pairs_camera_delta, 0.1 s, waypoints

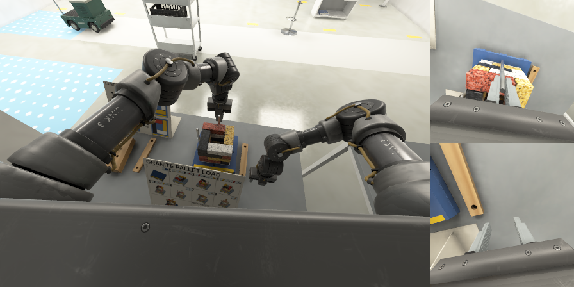R 212 190 728, 0 52 86, 98 16 -10, 50. L 21 -129 747, 0 52 86, 99 13 -8, 11. Base. Camera 798, 0 -52 -86

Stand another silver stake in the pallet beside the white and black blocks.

R: position x=+0 y=+0 z=-1 | L: position x=+0 y=+2 z=+4 grip=-11 | base forward=+0 left=+0 turn_left=+0.0
